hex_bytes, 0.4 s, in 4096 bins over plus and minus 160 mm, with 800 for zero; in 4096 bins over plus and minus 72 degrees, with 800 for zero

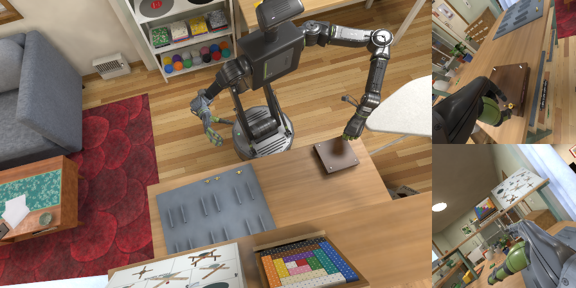R -94 1015 508, 90 8 -43, -39 -32 -86, 96, tips 15 -12 123, 21 106 124, 4 106 125, -13 107 122, -28 104 102. L 501 1294 582, 1 100 0, 54 0 84, 9, tips 15 -30 124, 15 -64 126, 7 -44 74, -10 -40 66, -22 -39 59. Base. Camera 2226, -12 91 40, 99 14 0

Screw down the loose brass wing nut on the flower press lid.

80080080180080080000080080080080080080080080080080080080080080080081C80880280580353EE92800800800800800800800800800800800800800800800800800800
